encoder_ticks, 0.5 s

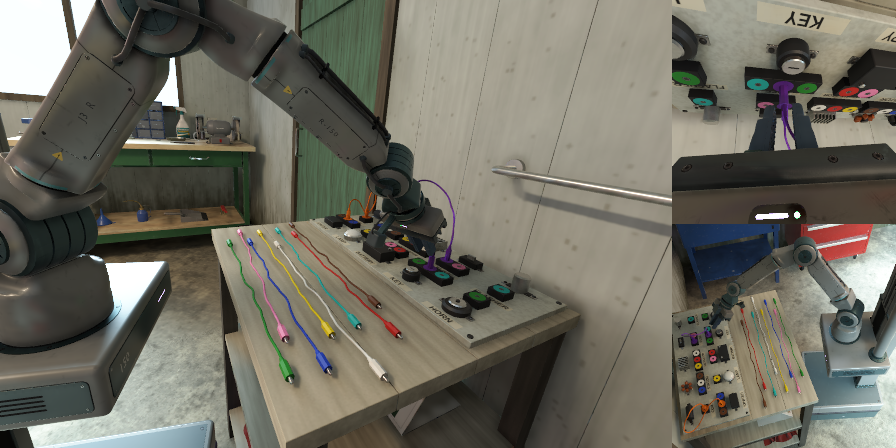R joints 27 35 26 96 28 20 -63, 720 -1 87, 59 32 -75, -50 87 -2, 18. Torso joints 387. Base. Camera 386 -521 318, 24 92 -31, 97 -23 7
2350,2442,2345,3137,2371,2278,1326,18,387,0,0,2048

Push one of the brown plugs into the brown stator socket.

2220,2340,2205,3158,2335,2417,1616,18,387,0,0,2048
